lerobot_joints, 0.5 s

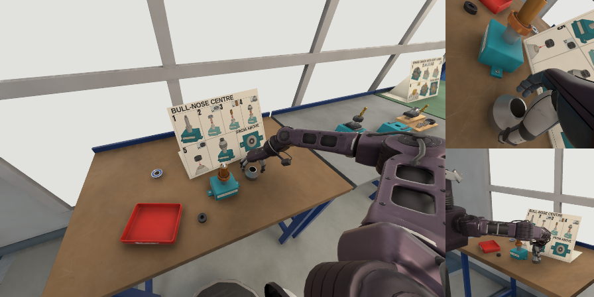R joints 100 73 -120 97 122 -43 -56, 458 -292 41, 0 0 -100, 50 87 0, 64, tips 13 2 105, 20 78 106, 5 78 105, -8 36 48, -18 34 44. Torso joints 617. Base. Camera 129 -33 525, 69 -26 -67, -36 -93 0
{"j1.pos": 100.1, "j2.pos": 72.9, "j3.pos": -120.4, "j4.pos": 97.1, "j5.pos": 122.2, "j6.pos": -42.6, "j7.pos": -55.7, "grip.pos": 79, "thumb_x.pos": 12.6, "thumb_y.pos": 1.6, "thumb_z.pos": 104.8, "index_x.pos": 20.3, "index_y.pos": 78.0, "index_z.pos": 105.5, "middle_x.pos": 5.4, "middle_y.pos": 77.6, "middle_z.pos": 105.3, "ring_x.pos": -8.1, "ring_y.pos": 35.6, "ring_z.pos": 48.1, "little_x.pos": -18.1, "little_y.pos": 34.1, "little_z.pos": 44.0, "t1.pos": 617.2, "forward.pos": 0.0, "left.pos": 0.0, "turn_left.pos": 0.0}

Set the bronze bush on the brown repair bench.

{"j1.pos": 113.5, "j2.pos": 74.3, "j3.pos": -114.3, "j4.pos": 104.2, "j5.pos": 117.6, "j6.pos": -56.5, "j7.pos": -39.1, "grip.pos": 76, "thumb_x.pos": 12.5, "thumb_y.pos": 2.2, "thumb_z.pos": 104.7, "index_x.pos": 20.3, "index_y.pos": 76.5, "index_z.pos": 105.5, "middle_x.pos": 5.4, "middle_y.pos": 76.7, "middle_z.pos": 104.8, "ring_x.pos": -8.1, "ring_y.pos": 34.3, "ring_z.pos": 54.1, "little_x.pos": -18.2, "little_y.pos": 33.3, "little_z.pos": 47.9, "t1.pos": 617.0, "forward.pos": 0.0, "left.pos": 0.1, "turn_left.pos": 0.0}
